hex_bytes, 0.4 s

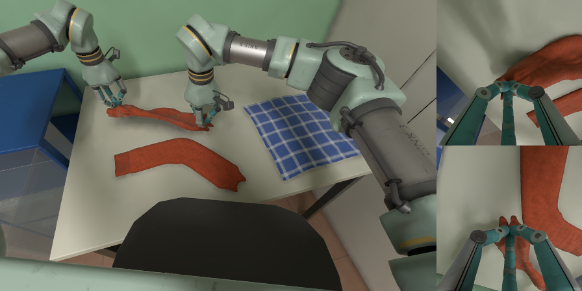R -42 431 416, -1 100 2, -95 -1 -31, 1, tips 0 -8 147, 7 5 146, -7 6 147. L -336 431 503, -2 100 5, 97 0 25, 0, tips 0 5 147, 3 -5 147, -7 -7 147. Base. Camera 1310, 0 80 60, 100 0 0

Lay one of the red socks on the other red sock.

9C37BC7FF8028057C4BD78008008008008008008008008005DA8207E180A7DE7A8B35800800800800800800800800800800800800
